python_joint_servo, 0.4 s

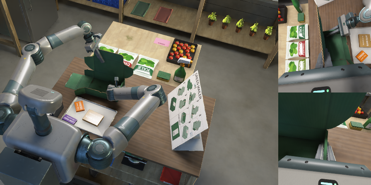R joints 90 21 -126 101 22 -62 114, 748 -97 22, 78 3 -63, 3 -100 0, 9. L joints 91 18 -84 55 107 -80 -52, 775 59 199, 1 -43 -90, -100 -4 1, 2. Torso joints 721. Base. Camera -430 -503 1529, 61 15 -78, 32 -95 7
right.servo_j([1.576, 0.372, -2.193, 1.763, 0.390, -1.079, 1.985])
right.gripper.move(0.009)
left.servo_j([1.582, 0.317, -1.474, 0.956, 1.873, -1.394, -0.907])
left.gripper.move(0.002)
torso.move(0.721)
base.move(0.000, 0.000, 0.000)

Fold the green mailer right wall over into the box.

right.servo_j([1.526, 0.364, -2.199, 1.724, 0.329, -1.073, 2.013])
right.gripper.move(0.012)
left.servo_j([1.567, 0.295, -1.477, 0.911, 1.882, -1.410, -0.939])
left.gripper.move(0.000)
torso.move(0.718)
